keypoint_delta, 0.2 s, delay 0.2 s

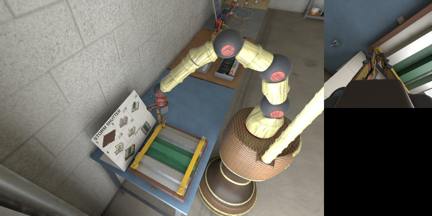R -23 930 710, 1 100 0, 49 0 -87, 15. Base. Camera 1834, -2 75 66, 100 3 0

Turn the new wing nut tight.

R502500499495499518501499479 B500500500
